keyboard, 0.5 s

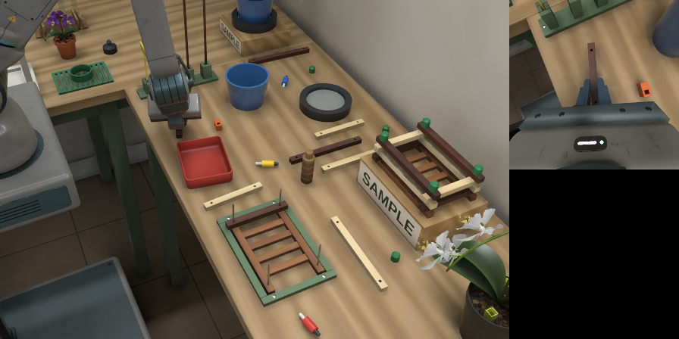R -169 812 1013, -4 83 56, 100 -2 10, 13. Base. Camera 828, 1 69 72, 100 -1 0

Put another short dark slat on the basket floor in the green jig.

> d2 r66 s4 e3 x13
